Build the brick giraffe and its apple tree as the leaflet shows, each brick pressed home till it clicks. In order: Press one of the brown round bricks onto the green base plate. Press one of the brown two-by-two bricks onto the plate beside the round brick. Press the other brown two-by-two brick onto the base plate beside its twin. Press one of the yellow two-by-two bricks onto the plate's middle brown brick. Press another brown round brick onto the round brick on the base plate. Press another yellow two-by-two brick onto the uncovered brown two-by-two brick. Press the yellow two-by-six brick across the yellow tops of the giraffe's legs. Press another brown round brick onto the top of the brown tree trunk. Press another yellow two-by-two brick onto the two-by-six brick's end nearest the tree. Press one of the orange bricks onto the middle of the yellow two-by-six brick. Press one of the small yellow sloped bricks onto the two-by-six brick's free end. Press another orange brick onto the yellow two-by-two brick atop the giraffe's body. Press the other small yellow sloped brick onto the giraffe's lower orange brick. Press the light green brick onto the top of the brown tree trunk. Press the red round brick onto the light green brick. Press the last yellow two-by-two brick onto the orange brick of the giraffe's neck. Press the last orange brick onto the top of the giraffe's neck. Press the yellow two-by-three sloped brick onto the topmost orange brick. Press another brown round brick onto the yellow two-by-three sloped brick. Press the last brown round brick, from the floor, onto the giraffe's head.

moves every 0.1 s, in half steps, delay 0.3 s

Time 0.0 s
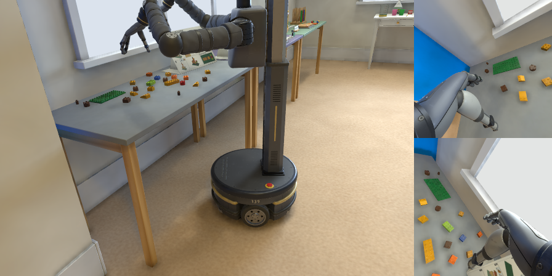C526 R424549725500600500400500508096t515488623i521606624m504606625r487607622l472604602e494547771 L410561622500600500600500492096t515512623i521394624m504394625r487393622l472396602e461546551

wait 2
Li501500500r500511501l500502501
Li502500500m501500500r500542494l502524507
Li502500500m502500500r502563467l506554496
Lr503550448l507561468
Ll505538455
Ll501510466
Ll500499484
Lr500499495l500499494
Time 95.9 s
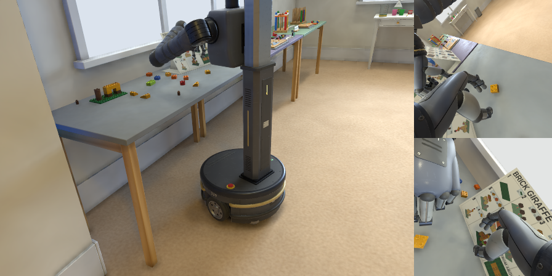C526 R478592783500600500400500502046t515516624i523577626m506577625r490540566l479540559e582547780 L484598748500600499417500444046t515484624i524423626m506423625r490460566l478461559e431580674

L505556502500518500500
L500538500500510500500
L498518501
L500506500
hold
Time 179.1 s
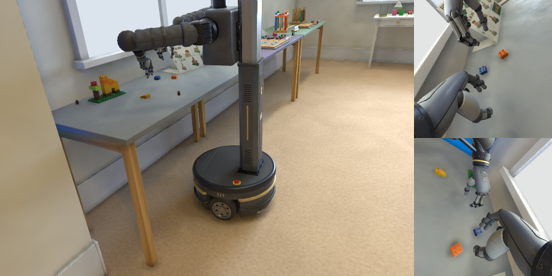C526 R432592737500600500408500461046t515516624i524577625m507577625r490540566l478540559e514534799 L406609704500600500488500401047t514484624i524423626m506422625r490460566l479460559e406546601

R497500497 L499500496
hold
hold
hold
R506482511 L516500516
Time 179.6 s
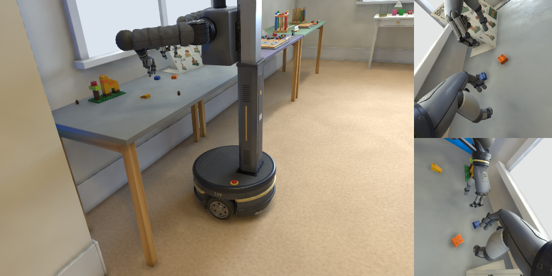C526 R433592739500600500407500463046t515516624i524577625m507577625r490540566l478540559e518534799 L406609706500600500486500401047t514484624i524423626m506422625r490460566l479460559e404546604

R513462525 L535500532
R524448551 L558500552
R534446573 L576500567500498500500
R535448577 L584502579e498490592
R531456565 L585502581
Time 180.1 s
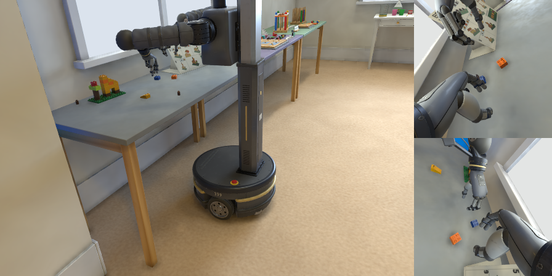C526 R437583747499600500407500463046t515516624i524577625m507577625r490540566l478540559e524533800 L415610714500600500486500401047t514484624i524423626m506422625r490460566l479460559e403546611

R521466550 L575506569500498500500
R514478533 L559514554
R505488515 L536522532
L518526515
R499500498 L506518504
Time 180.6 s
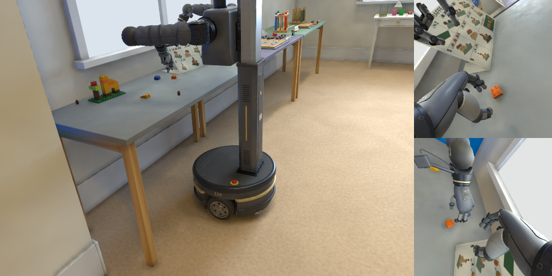C526 R443574760499600500407499463046t515516624i524577625m507577625r490540566l478540559e539534801 L434611731500600500488500401047t514484624i524423626m506422625r490460566l479460559e404546633

hold
hold
hold
L504512499t501495500i500505500m500505500
L508526497
L508534497t500495500i500505500m500505500
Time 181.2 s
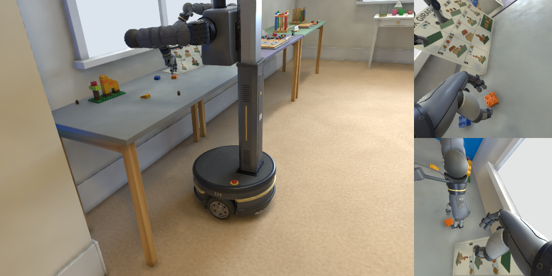C526 R443574761500600500407500463046t515516624i524577625m507577625r490540566l478540559e539534801 L437615733500600500488500401047t514484624i524423626m506422625r490460566l479460559e405549636

L504536499t500496500i500506500m500505500e503518501
L500524500t500496500i500506500m500505500e502506506
Lt500496500i500506500m500505500e501502502
Lt500496500i500506500m500505500
Lt500499500i499501500m500501500
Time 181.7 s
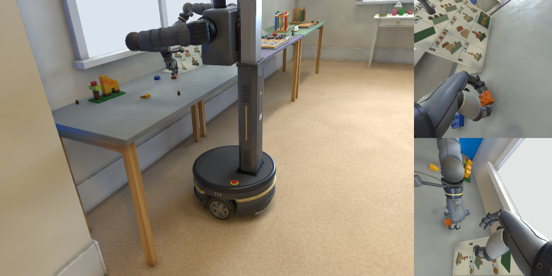C526 R443574761500600500407500463046t515516624i524577625m507577625r490540566l478540559e539534801 L438622733500600500488500401033t515478624i524431626m506429625r490460566l479460559e406553637

Lt501487497i499506498m500505498r500500499l500500499
Lt502474492i498511496m500510495r500500497l500500497
Lt503467488i498516494m500514493
L500496500t503469489m499514494r500500497
L499478498500498500500t503468488i498517494m499515494r500500497l501499498
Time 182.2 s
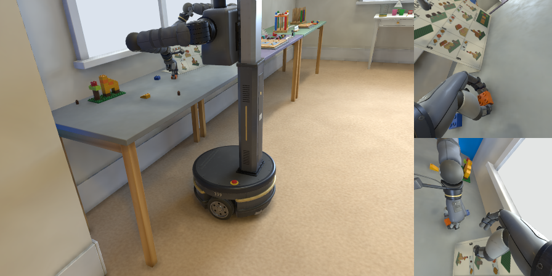C526 R443574761500600500407500463046t515516624i524577625m507577625r490540566l478540559e539534801 L438623733500600500488500401027t515476624i524434626m506433625r490460565l479460559e406553637

L494460494500496500500l501499498
L473448476497490499500t504468488r500500497l501499498
L449446456497484497500l500500498
L429454436497478497500r500499497l500500498e486466422
L417466425496474495500e493468412
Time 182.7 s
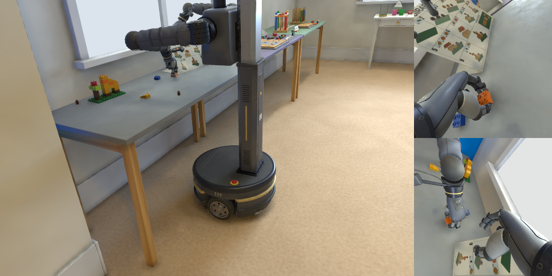C526 R443574761500600500407500463046t515516624i524577625m507577625r490540566l478540559e539534801 L435615731500600499492499400025t515475624i524435625m506433625r490460560l479459554e404549634

L409472421494472494500r500499498l500499498
L409474421494470494500
L410474423495468493500
L411472421495466493500r500499499e512484424
L409472421495466493500e514482432
